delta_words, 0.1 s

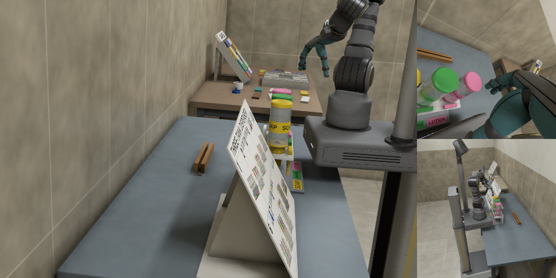R 308 216 1433, 6 100 8, -53 -4 85, 81, tips 13 -9 103, 20 87 105, 5 88 105. Base. Camera 539, 2 29 96, 100 -6 0

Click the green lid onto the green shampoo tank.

R right 20 up 11 near 3 tipright 1t500500500i500500500m500501500 B500500500
